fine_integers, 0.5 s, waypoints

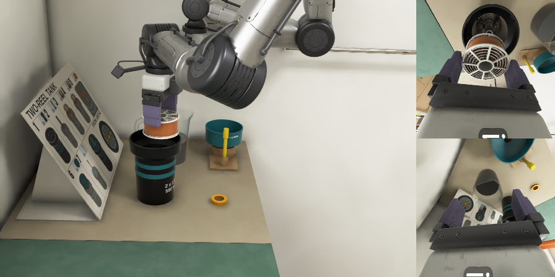R 331 -299 267, 4 1 -100, -83 55 -3, 94. L 372 -18 230, 0 0 -100, -23 -97 0, 85. Base. Camera 195 1024 637, 6 -91 -40, -100 -8 4
33126,-29943,26663,-14733,27360,-176,9400,37207,-1832,23010,-31192,3693,36,8496,0,0,0

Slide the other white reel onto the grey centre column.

33090,-29908,26646,-14732,27360,-153,9400,38617,-2817,22725,-31204,3692,-38,7498,-19,-7,1
